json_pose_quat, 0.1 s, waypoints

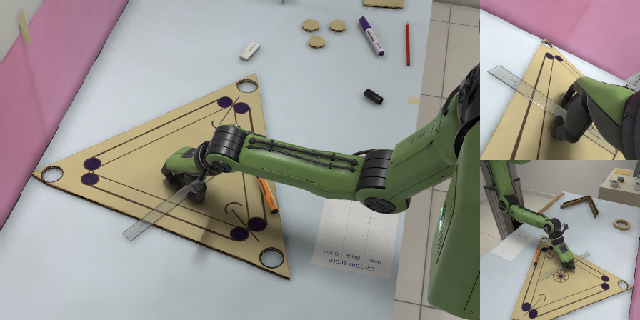R 575 -339 4, 0 0 -100, 88 -48 0, 11, tips 17 28 106, 18 65 107, 6 44 64, -10 41 57. Camera 238 646 1235, 15 -66 -74, -97 -23 1
{"arm": {"position": [0.575, -0.339, 0.004], "rotation": [0.002, -0.859, -0.512, 0.000], "gripper": 0.011, "thumb": [0.017, 0.028, 0.106], "index": [0.018, 0.065, 0.107], "middle": [0.006, 0.044, 0.064], "ring": [-0.010, 0.041, 0.057]}}

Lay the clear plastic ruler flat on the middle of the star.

{"arm": {"position": [0.575, -0.338, 0.004], "rotation": [0.002, -0.859, -0.511, 0.000], "gripper": 0.000, "thumb": [0.018, 0.034, 0.104], "index": [0.019, 0.060, 0.104], "middle": [0.006, 0.045, 0.062], "ring": [-0.010, 0.042, 0.056]}}
